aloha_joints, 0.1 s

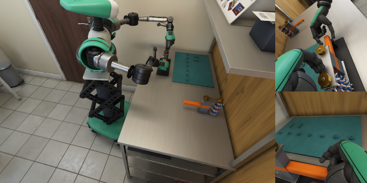R joints 91 32 -110 109 -164 46 -33, 524 66 91, 18 70 -69, 97 -25 0, 28, tips 15 17 124, 15 76 126, 6 44 74, -10 40 66, -21 39 60. L joints 94 45 -88 60 126 -83 -80, 572 245 164, 0 -2 -100, 4 100 -2, 44, tips 15 -17 124, 23 -76 125, 6 -76 125, -10 -40 66, -21 -39 59. Torso joints 264. Base. Camera 261 -956 815, 2 70 -71, 100 -4 -1
[1.646, 0.788, -1.536, 1.047, 2.197, -1.442, -1.398, 0.46, 0.015, -0.017, 0.124, 0.023, -0.076, 0.125, 0.006, -0.076, 0.125, -0.010, -0.040, 0.066, -0.021, -0.039, 0.059, 1.591, 0.553, -1.920, 1.895, -2.859, 0.808, -0.582, 0.29, 0.015, 0.017, 0.124, 0.015, 0.076, 0.126, 0.006, 0.044, 0.074, -0.010, 0.040, 0.066, -0.021, 0.039, 0.060, 0.264, 0.000, 0.000, 0.000]

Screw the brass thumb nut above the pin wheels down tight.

[1.701, 0.806, -1.563, 1.072, 2.220, -1.453, -1.363, 0.46, 0.015, -0.016, 0.124, 0.023, -0.077, 0.125, 0.006, -0.077, 0.125, -0.010, -0.040, 0.065, -0.021, -0.039, 0.059, 1.636, 0.629, -1.923, 1.971, -2.825, 0.806, -0.608, 0.29, 0.015, 0.017, 0.124, 0.015, 0.076, 0.126, 0.006, 0.043, 0.074, -0.010, 0.040, 0.066, -0.021, 0.039, 0.060, 0.265, 0.000, 0.000, 0.000]
